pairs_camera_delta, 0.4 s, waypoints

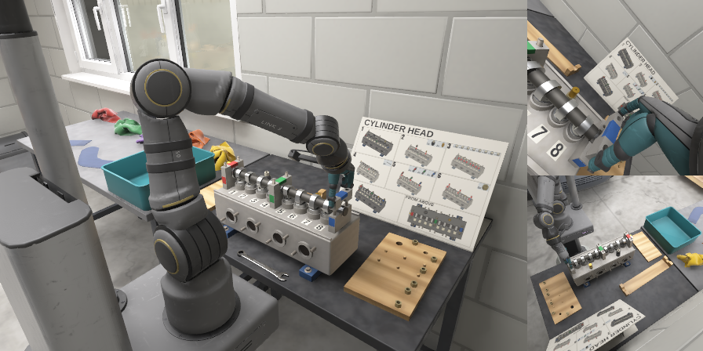R 184 49 888, 5 89 44, 66 -36 66, 51, tips 13 -4 105, 13 80 105, 6 38 52. Base. Camera 1433, -5 -90 -44

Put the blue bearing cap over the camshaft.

position x=+1 y=+11 z=+5 grip=-15 thumb thumb_x=+1 thumb_y=+17 thumb_z=+2 index index_x=+1 index_y=-18 index_z=+1 middle middle_x=+0 middle_y=+0 middle_z=+0 | base forward=+0 left=+0 turn_left=+0.0
